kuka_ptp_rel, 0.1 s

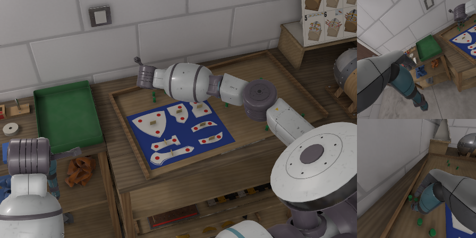R joints 130 -2 -108 43 61 -92 144, 1041 -12 37, 47 -2 -88, 1 -100 3, 10, tips 22 36 154, 24 80 155, 8 54 93. L joints 44 86 33 111 88 -95 19, 561 563 310, 0 0 -100, -100 0 0, 119, tips 21 14 152, 30 -130 154, 6 -130 154. Torso joints 294. Base. Camera -179 544 1221, 61 -32 -72, -45 -89 1

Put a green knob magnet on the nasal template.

R: PTP_REL {A1 -0.06, A2 0.04, A3 0.00, A4 0.10, A5 -0.06, A6 0.01, A7 0.10}
R: GRIP(5.3)
R: SET_thumb({thumb_x 0.0, thumb_y 2.9, thumb_z 0.0})
R: SET_index({index_x 0.5, index_y -2.9, index_z 0.0})
